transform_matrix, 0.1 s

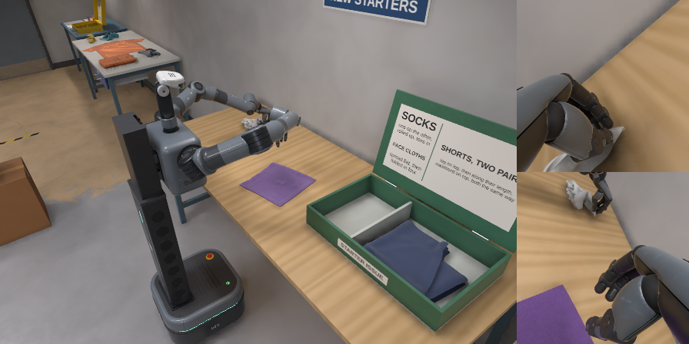R 543 -72 195, 0 0 -100, 64 76 0, 32, tips 17 23 124, 26 71 125, 6 71 125, -15 71 121. L 763 369 44, 6 0 -100, -100 1 -6, 0, tips 18 -43 121, 25 -59 125, 6 -58 124, -13 -53 121. Base. Camera -310 -1376 1076, 40 72 -56, 85 -52 -6
right matrix: -0.764 0.645 0.000 0.543 0.645 0.764 0.003 -0.072 0.002 0.002 -1.000 0.195; gripper: 0.032; thumb: 0.017 0.023 0.124; index: 0.026 0.071 0.125; middle: 0.006 0.071 0.125; ring: -0.015 0.071 0.121
left matrix: -0.013 -0.998 0.062 0.763 -1.000 0.013 0.003 0.369 -0.004 -0.062 -0.998 0.044; gripper: 0.000; thumb: 0.018 -0.043 0.121; index: 0.025 -0.059 0.125; middle: 0.006 -0.058 0.124; ring: -0.013 -0.053 0.121
base: 0.000 0.000 0.000

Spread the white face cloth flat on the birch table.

right matrix: -0.764 0.645 0.000 0.543 0.645 0.764 0.003 -0.072 0.002 0.003 -1.000 0.195; thumb: 0.016 0.022 0.124; index: 0.026 0.071 0.124; middle: 0.006 0.071 0.124
left matrix: -0.031 -0.998 0.054 0.755 -1.000 0.031 0.000 0.338 -0.001 -0.054 -0.999 0.045; thumb: 0.023 -0.075 0.102; index: 0.023 -0.035 0.114; middle: 0.006 -0.047 0.119
